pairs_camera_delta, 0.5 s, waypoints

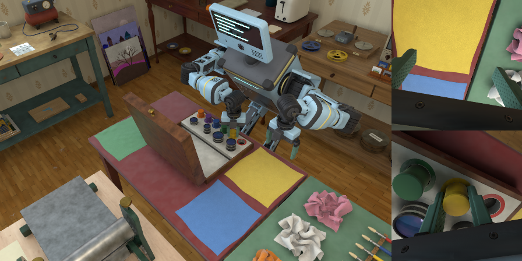R 183 17 1567, 5 75 67, 99 6 -14, 31. L 338 69 1276, 3 74 67, 65 49 -58, 110. Base. Camera 1126, -4 -74 -67

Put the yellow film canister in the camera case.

R: position x=+0 y=+0 z=+0 rotation rx=+0.1 ry=+0.0 rz=-0.1 grip=+12 | L: position x=+0 y=+0 z=+0 | base forward=+0 left=+0 turn_left=+0.0
